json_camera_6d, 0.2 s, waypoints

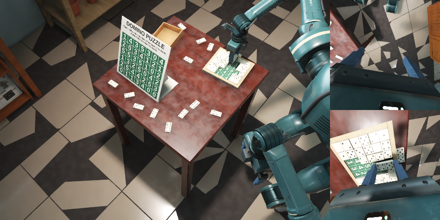R 334 -262 1422, 5 50 86, 59 -71 38, 47. L 279 175 949, 4 50 86, 18 85 -50, 110. Base. Camera 1879, -4 -50 -86
{"right": {"position": [0.334, -0.262, 1.422], "rotation": [-0.806, -0.491, 0.331, 0.590, -0.711, 0.383], "gripper": 0.047}, "left": {"position": [0.279, 0.175, 0.949], "rotation": [0.982, -0.181, 0.056, 0.185, 0.846, -0.501], "gripper": 0.110}, "base": [0.000, 0.000, 0.000]}

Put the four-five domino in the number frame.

{"right": {"position": [0.335, -0.260, 1.424], "rotation": [-0.806, -0.491, 0.331, 0.591, -0.710, 0.383], "gripper": 0.037}, "left": {"position": [0.279, 0.175, 0.949], "rotation": [0.982, -0.181, 0.056, 0.184, 0.846, -0.501], "gripper": 0.110}, "base": [0.000, 0.000, 0.000]}
